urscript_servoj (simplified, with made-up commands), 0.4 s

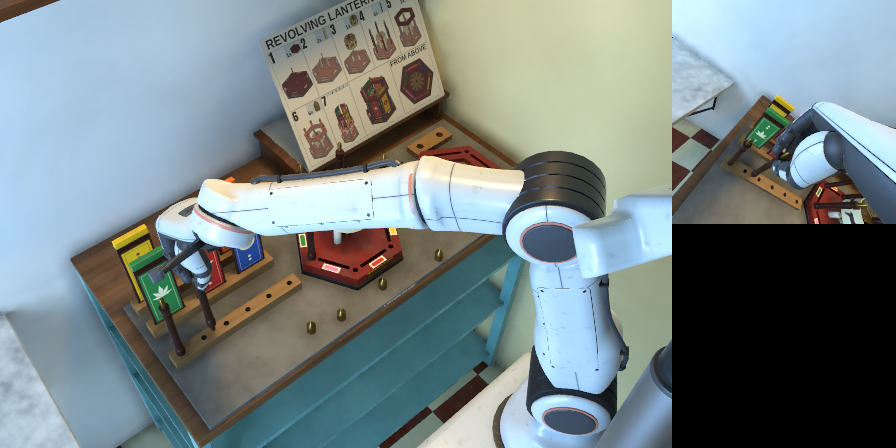R joints -35 10 102 -45 48 42, 601 301 218, 0 -1 -100, 100 -1 0, 6, tips 22 51 176, 34 79 178, 9 78 177, -14 57 84, -29 55 77. Torso joints 483. Base. Camera -92 539 1129, 52 -41 -75, -64 -77 -2
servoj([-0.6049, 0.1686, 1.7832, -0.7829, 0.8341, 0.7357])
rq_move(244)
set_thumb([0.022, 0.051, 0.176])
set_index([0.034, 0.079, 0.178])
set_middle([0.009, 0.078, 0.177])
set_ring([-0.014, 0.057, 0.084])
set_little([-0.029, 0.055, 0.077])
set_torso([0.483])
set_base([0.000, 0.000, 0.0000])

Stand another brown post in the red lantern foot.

servoj([-0.6001, 0.1642, 1.7884, -0.7799, 0.8324, 0.7307])
rq_move(255)
set_thumb([0.024, 0.072, 0.169])
set_index([0.031, 0.069, 0.174])
set_middle([0.008, 0.069, 0.173])
set_ring([-0.014, 0.058, 0.083])
set_little([-0.028, 0.055, 0.077])
set_base([0.000, 0.000, 0.0003])
